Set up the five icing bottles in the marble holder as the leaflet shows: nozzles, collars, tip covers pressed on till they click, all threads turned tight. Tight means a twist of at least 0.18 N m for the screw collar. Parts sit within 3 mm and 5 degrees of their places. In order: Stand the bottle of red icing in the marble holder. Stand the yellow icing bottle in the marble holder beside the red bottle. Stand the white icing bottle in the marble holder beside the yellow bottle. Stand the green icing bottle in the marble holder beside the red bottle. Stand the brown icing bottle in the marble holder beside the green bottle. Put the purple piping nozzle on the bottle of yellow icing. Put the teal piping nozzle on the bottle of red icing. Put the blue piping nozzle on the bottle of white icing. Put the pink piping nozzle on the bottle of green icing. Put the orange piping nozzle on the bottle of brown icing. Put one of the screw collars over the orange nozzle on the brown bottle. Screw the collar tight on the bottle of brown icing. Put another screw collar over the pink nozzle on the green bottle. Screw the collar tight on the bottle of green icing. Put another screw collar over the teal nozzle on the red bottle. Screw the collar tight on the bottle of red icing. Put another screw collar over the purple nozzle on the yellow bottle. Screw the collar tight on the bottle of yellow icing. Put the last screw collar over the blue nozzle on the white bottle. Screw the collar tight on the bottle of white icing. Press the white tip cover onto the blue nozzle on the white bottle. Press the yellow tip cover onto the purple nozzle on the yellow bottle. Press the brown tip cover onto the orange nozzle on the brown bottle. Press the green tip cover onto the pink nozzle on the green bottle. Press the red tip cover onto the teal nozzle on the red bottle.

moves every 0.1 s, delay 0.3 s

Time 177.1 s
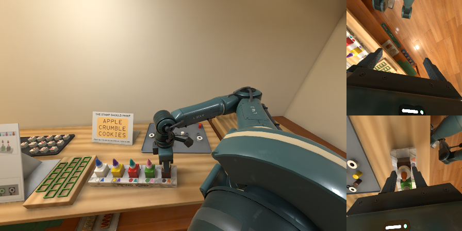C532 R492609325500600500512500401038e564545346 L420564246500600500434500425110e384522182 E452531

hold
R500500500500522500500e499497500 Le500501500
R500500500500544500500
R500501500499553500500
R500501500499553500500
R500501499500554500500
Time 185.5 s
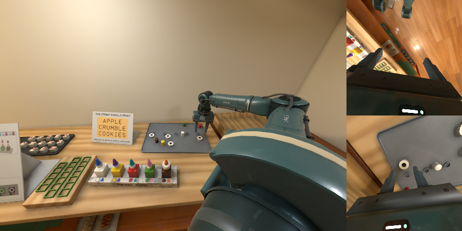C532 R541615387501600500400501504047e587546330 L420564246500600500434500425110e384521181 E452531

hold
R500507500
R500514500
R500520500
R500521500
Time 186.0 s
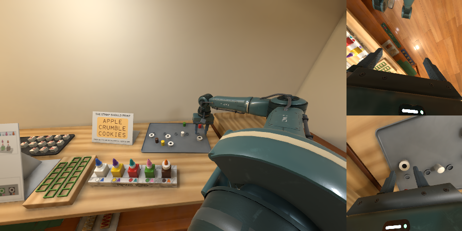C532 R541618387500600500400500502047e587546331 L420564246500600500434500425110e384521181 E452531

R500518500
R500512500
R500507500
R500503500
R500501500
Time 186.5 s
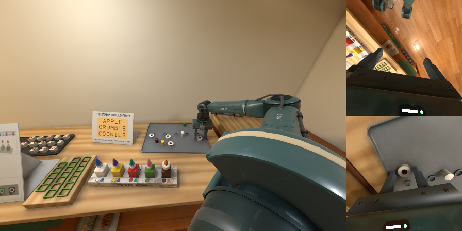C532 R541627387500600500400500502047e585546333 L420564246500600500434500425110e384521181 E452531

R500500500499500500500
hold
R500500500500500500500
R500500500500500500460
R500500500500500500460
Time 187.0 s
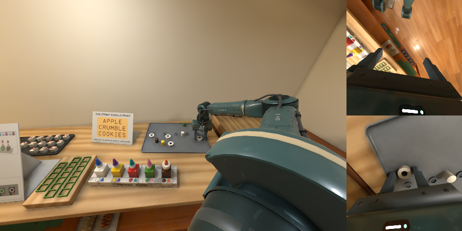C532 R541629387500600500400500502047e585547333 L420564246500600500434500425110e384521181 E452531

R500500500500500500460
R500500500500500500464
hold
hold
hold
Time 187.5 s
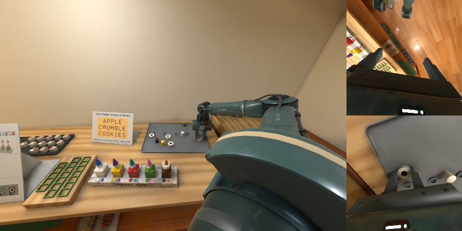C532 R541629387500600499400500502032e584547333 L420564246500600500434500425110e384521181 E452531

hold
R499489499
R497476497500499500500
R492466492500495500500
R484463484500489500500
R472465474500483500500
R463471466500478499500
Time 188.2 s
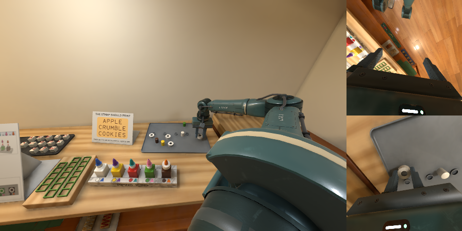C532 R540623386500600500400500501032e586546332 L420564246500600500434500425110e384521181 E452531

R458481462500475499500
R456487460499474500500
R458483461499475500500
R461474464499477500500
R463465466499478500500
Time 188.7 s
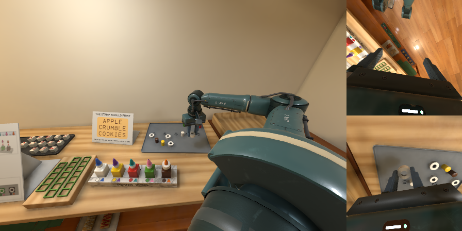C532 R523608370501600501406501465032e587545331 L420564246500600500434500425110e384521182 E452531

R464462467499479500500
R464467467499479500500e472490518 Le500500500
R463477466500478500500
R460489464500476500500
R458500461499475500500
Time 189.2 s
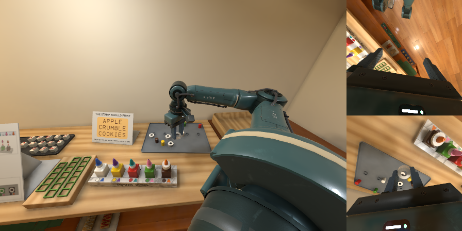C532 R503591351501600500429501430032e577545339 L420564246500600500434500425110e384521182 E452531

R460506464499477500500
R466508469500481501500
R474511476499485501500e468497507
R481513482499488501500
R489516490
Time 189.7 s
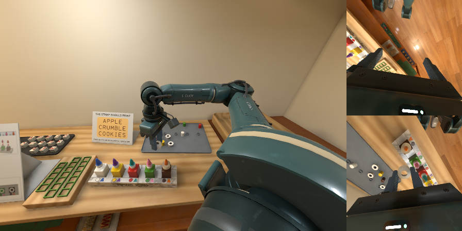C532 R484588334502600500462501408032e556540349 L420564246500600500434500425110e384521181 E452531

R496517496500498500500
R499511500
hold
R500500500
hold
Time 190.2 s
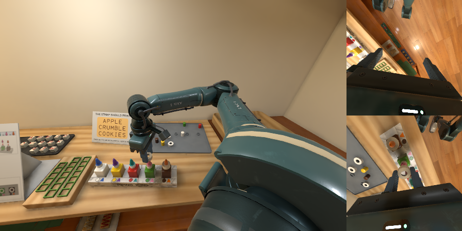C532 R475596325501600500479500402032e545541351 L420564246500600500434500425110e384521181 E452531

hold
R501501500
R501503500
R501505500500499500500
R500506501
R500506501
R500505500
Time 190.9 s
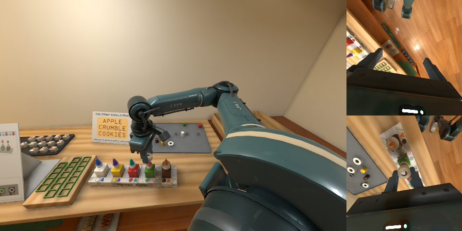C532 R475597325501600500479500402032e545541351 L420564246500600500434500425110e384521181 E452531

R500505500
R500506500
R500506500
R500506500
R500506500
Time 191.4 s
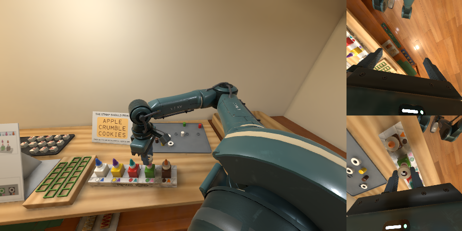C532 R475600326501600500479500402032e545542351 L420564246500600500434500425110e384521181 E452531

R500506500
R500506500
R500506500
R500506500
R500505500
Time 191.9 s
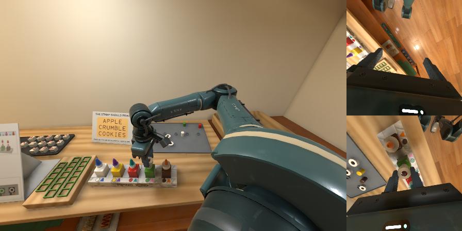C532 R475603326501600500479500402032e545544351 L420564246500600500434500425110e384521181 E452531

R500505500
R500504500
hold
R500500500
hold
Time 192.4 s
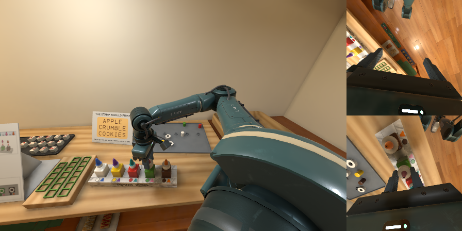C532 R475606326501600500479500402032e544545351 L420564246500600500434500425110e384521181 E452531

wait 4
R500500500500523500500
R500501500500547500500
R500501500500556500500
R500501500500556500500
R500501500500556500500e499499500
R500501500500556500500
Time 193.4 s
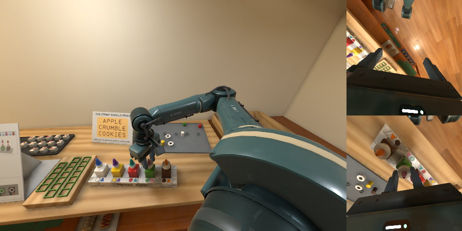C532 R475606326501600500440501420032e545546351 L420564246500600500434500425110e384521182 E452531

R500501500500556500500
R500501500500556500500
R500501500500557500500
R500501500500556500500e499498500
R500501500500557500500
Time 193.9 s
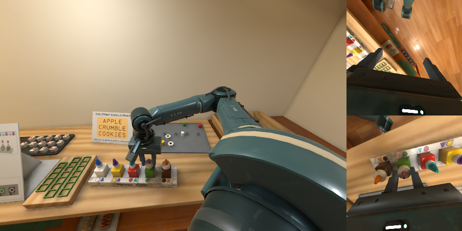C532 R475607326501600500401501511032e545546351 L420564246500600500434500425110e384521181 E452531

R500501500500557499500
R500501500500556499500
R500501500500556500500
R500501500500556500500e500500500
R500501500500556500500
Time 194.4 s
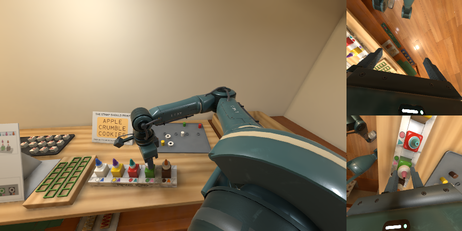C532 R475607326501600500459500591032e545546351 L420564246500600500434500425110e384521181 E452531

R500501499500556500500
R500501499500556500500
R500501500500556500500e499500500
R500501500500557500500
R500501500500556500500
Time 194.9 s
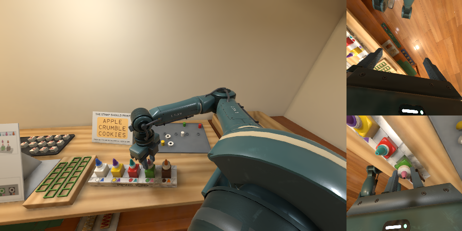C532 R475607326500600500557499582032e545547351 L420564246500600500434500425110e384521181 E452531

R500501500500556500500
R500501500500556500500e499500500
R500501500500556500500
R500501500500556500500
R500501500500552500500
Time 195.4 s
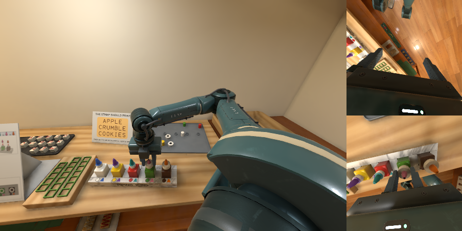C532 R475607326501600501600499502032e545548351 L420564246500600500434500425110e384521181 E452531

R500501500500533500500e499498500
R500501500500512500500
hold
hold
R500501500500500500510
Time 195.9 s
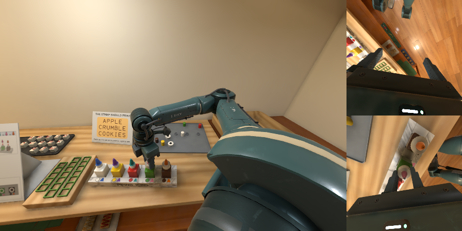C532 R475607326501600500563500422032e545548351 L420563246500600500434500425110e384521181 E452531

hold
hold
hold
R500499500500488500500
R500500500500466500500
R500500500500449500500
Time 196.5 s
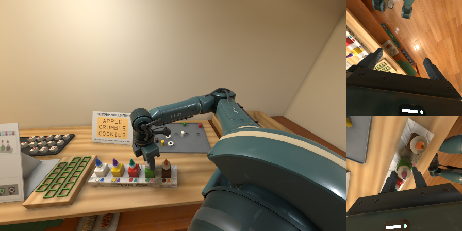C532 R475607326501600500563500422042e545547351 L420563246500600500434500425110e384521181 E452531

R500500500500444500500
R500500500500445500500
R500500500499444500500e500497500
R500500500500444500500
R500500500500444500500
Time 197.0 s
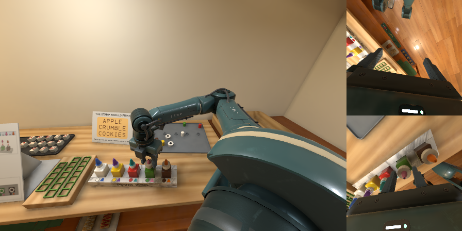C532 R475607326501600500594499465042e545548351 L420563246500600500434500425110e384521181 E452531

R500501500500444500500
R499501500500444500500e501497501
R500500500500444500500
R500499500500444500500
R500500500499444500500
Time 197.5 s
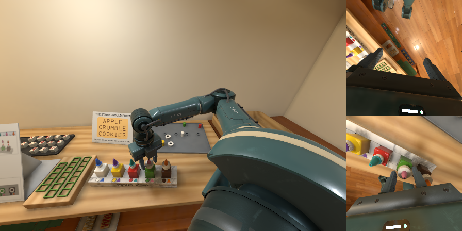C532 R475607326501600500571499570042e545548351 L420564246500600500434500425110e384521181 E452531

R500501500499443500500
R500501500500443500500e499497500
R500500500500444500500
R500500500500444500500
R500501500500444500500
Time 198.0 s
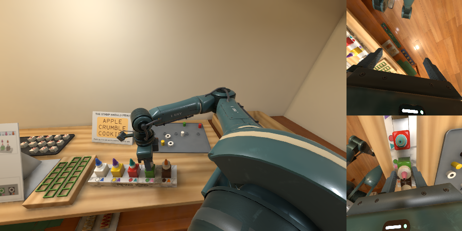C532 R475607325501600500476500597042e545547351 L420563246500600500434500425110e384521181 E452531

R500500500500445500500
R500500500500444500500e499498500
R500500500500444500500
R500500500500444500500
R500500500500444500500
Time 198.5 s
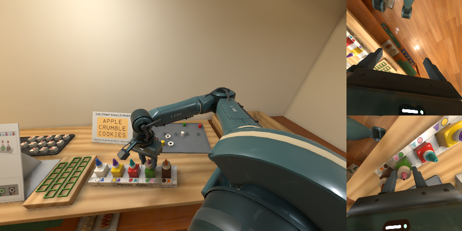C532 R475608325501600500404501529042e545547351 L420564246500600500434500425110e384521181 E452531

R500500500500444500500e499498500
R500500500500444500500
R500500500500444500500
R500501500500444500500e499497501
R500501501500444499500
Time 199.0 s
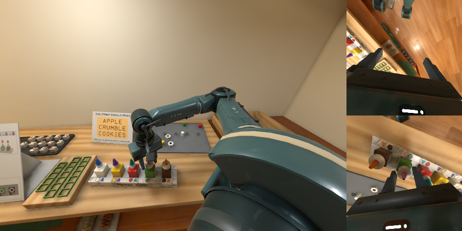C532 R475608325500600500426500432042e545546351 L420564246500600500434500425110e384521181 E452531

R500500500500457499500
R500500500500479500500
hold
R500500500
R500500500500500500460
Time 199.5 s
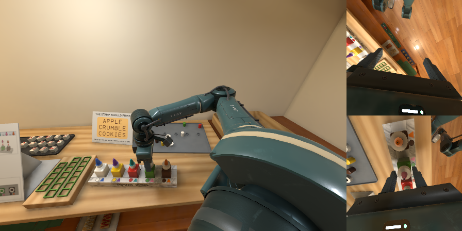C532 R475608326501600500514500401042e544545351 L420564246500600500434500425110e384521181 E452531

R500500500500500500460
R500500500500500500460
hold
hold
hold
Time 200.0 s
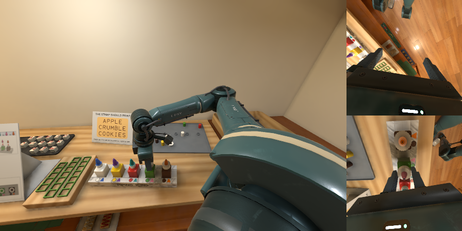C532 R475608326501600500519500402033e544545351 L420564246500600500434500425110e384521181 E452531

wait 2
R500500500500523500500
R500500500500546500500
R500500500500556500500
R500500500500556500500e499500500
R500501500500556500500
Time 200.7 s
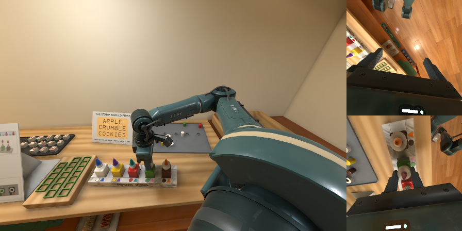C532 R475608326501600500497500400032e544546351 L420564246500600500434500425110e384521181 E452531

R500501500500556500500
R500501500500556500500e499500500
R500501500500556500500
R500501499500556500500
R500501499500556500500
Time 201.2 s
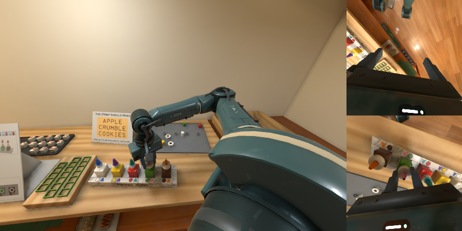C532 R475608326501600500412501452032e544546351 L420564246500600500434500425110e384521181 E452531

R500501500500556500500e500500500
R500501500500556500500
R500501500500555500500
R500501500500556500500
R500501500500556500500e500499500
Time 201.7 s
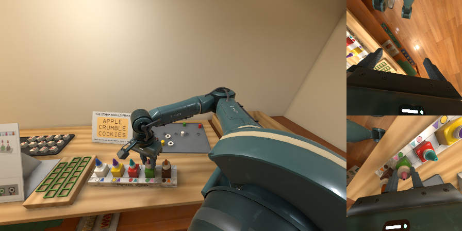C532 R475608326501600500414501551032e544547351 L420564246500600500434500425110e384521181 E452531

R500501500500556500500
R500501500501556500500
R500501500501556500500
R500501500500556500500
R500501500500556500500e499498500
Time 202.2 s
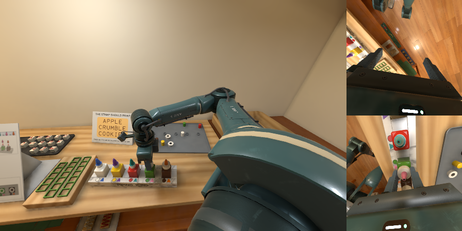C532 R475608326501600500489500599032e545547351 L420564246500600500434500425110e384521182 E452531

R500501500500556500500
R500501500500556500500
R500501500500556500500
R500501500500556500500
R500501500500556500500
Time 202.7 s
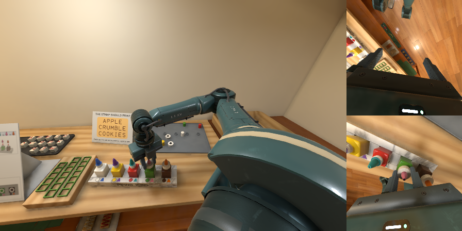C532 R475608326501600500580499560032e545547351 L420564246500600500434500425110e384521182 E452531

R500500500500556500500e499498500
R500500500500556500500
R500501500500553500500
R500500500500533499500
hold
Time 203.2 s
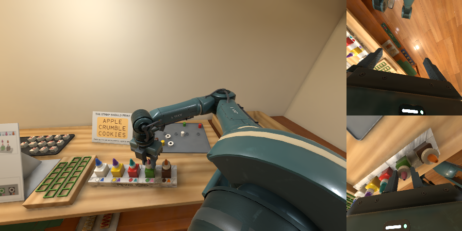C532 R475608326500600500588500453032e545548351 L420563246500600500434500425110e384521181 E452531

R500500500499502500500
hold
R500500500500500500500
hold
R500500500500500500510
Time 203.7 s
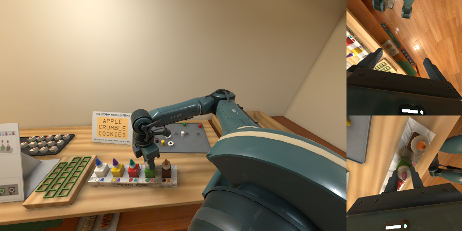C532 R475608326500600500563500422032e545549351 L420563246500600500434500425110e384521181 E452531

hold
hold
hold
R500500500500496500500
R500500500500477500500
R500500500500456500500
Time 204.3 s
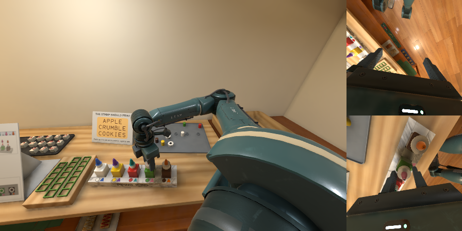C532 R475608326501600500563500422042e545549351 L420563246500600500434500425110e384521181 E452531

R500500500500447500500e499497500
R500500500500445500500
R500500500500444500500
R500501500500443500500
R500500500500444500500
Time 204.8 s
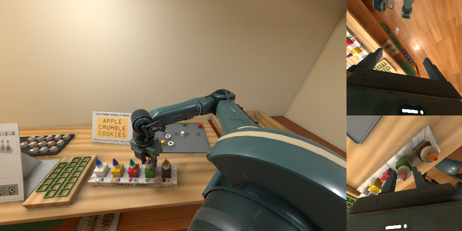C532 R475608326501600500594499465042e545548351 L420564246500600500434500425110e384521181 E452531

R500500500500445500500e499497500
R500500500500444500500
R500500500500444500500
R500500500500444500500
R500500500500444500500e499498500
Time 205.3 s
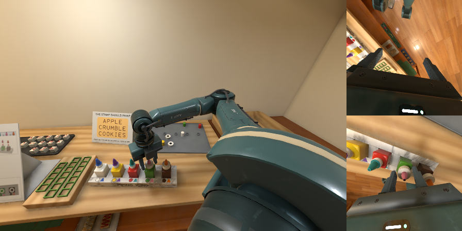C532 R475609326501600500578499563042e545548351 L420564246500600500434500425110e384521181 E452531

R500500499500444500500
R500500499500444500500
R500500500500444500500
R500500501500444500500e500497500
R500500501499444500500
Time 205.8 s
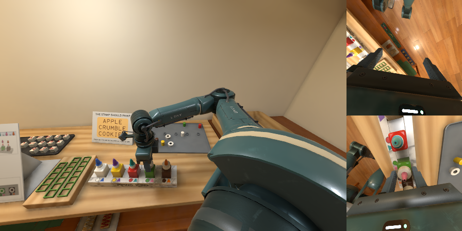C532 R475609325501600500486500599042e544547351 L420564246500600500434500425110e384521181 E452531

R500500500500445500500
R500500500500444500500
R501500500500444499500e499496501
R500500500500445499500
R500499500500445500500
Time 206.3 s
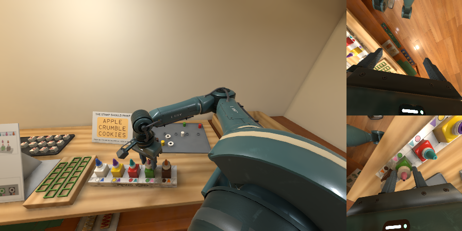C532 R475609326500600500408500538042e545547351 L420564246500600500434500425110e384521181 E452531

R500500500499444500500
R500501500500444500500
R500500500500444500500e499497500
R500500499500444500500
R500500500500444500500
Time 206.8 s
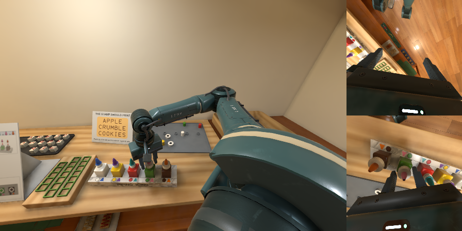C532 R475608326501600500420501440042e545546351 L420563246500600500434500425110e384521182 E452531

R500500500500448500500
R500499500500467500500
R500500500
hold
R500500500500500500460
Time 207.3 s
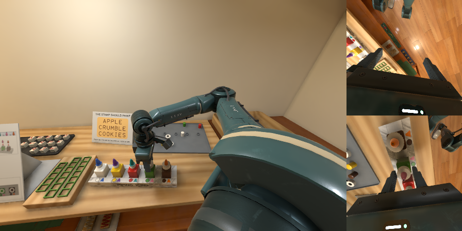C532 R475609325500600500508500400042e545546351 L420564246500600500434500425110e384521181 E452531

R500500500500500500460
R500500500500500500460
R500500500500500500466
hold
hold
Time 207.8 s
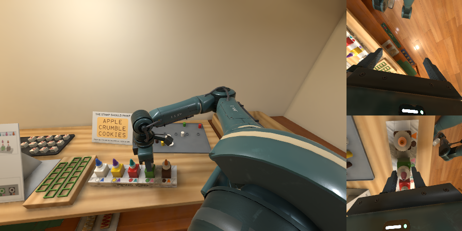C532 R475609325500600500519500402034e545546351 L420564246500600500434500425110e384521181 E452531

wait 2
R500500500500523500500
R500500500500546500500e500498501
R500501500500555500500
R500501500500556500500
R500501500500556500500
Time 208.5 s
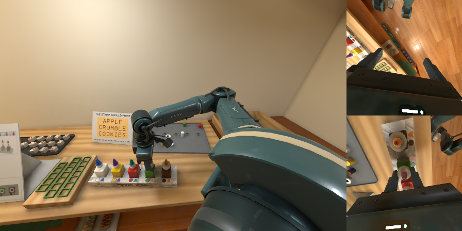C532 R475609326500600500507500400032e545546351 L420564246500600500434500425110e384521181 E452531

R500501500500556500500
R501501500500556500500e500499500
R501501500500557500500
R500501499499556500500
R500501499499556499500
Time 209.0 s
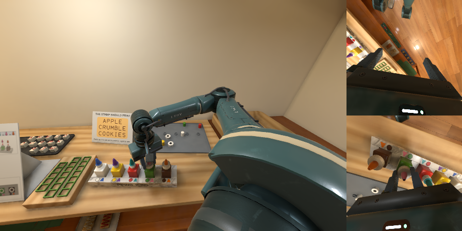C532 R475608326500600501413501452032e544547351 L420563246500600500434500425110e384521181 E452531

R500501499499556499500e500499501
R501501499500556500500
R501501499500556500500
R500501499499556499500
R500501499499556499500
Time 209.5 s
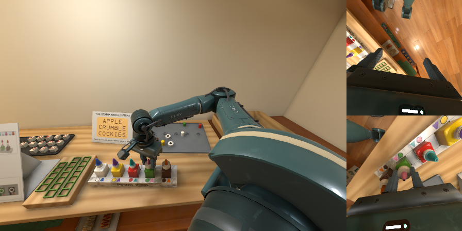C532 R475608326500600500409500542032e544546351 L420563246500600500434500425110e384521181 E452531

R500501499499556500500e500499500
R501501499500556500500
R501501499499556500500
R500501499499556500500
R500500499499556500500
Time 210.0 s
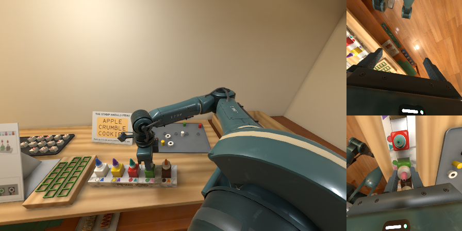C532 R475609326500600501500499600032e545547351 L420563246500600500434500425110e384521181 E452531

R500500499499556500500e500500500
R500501499499556500500
R500501499500556500500
R500501499500556500500
R500501499499556500500e501500500
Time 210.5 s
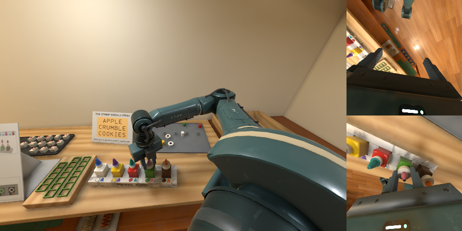C532 R475609326501600501580499560032e545548351 L420563246500600500434500425110e384521181 E452531

R500501500499556500500
R500501500500556500500
R500501500500552500500
R500501500500533500500
R500500500500512500500
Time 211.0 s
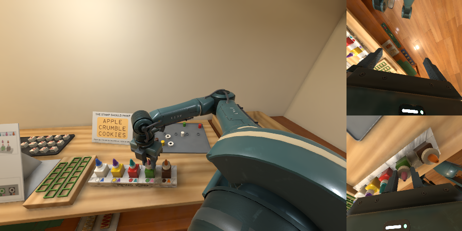C532 R475609326501600500592499462032e545549351 L420564246500600500434500425110e384521181 E452531

hold
hold
R500500500500500500510
hold
hold
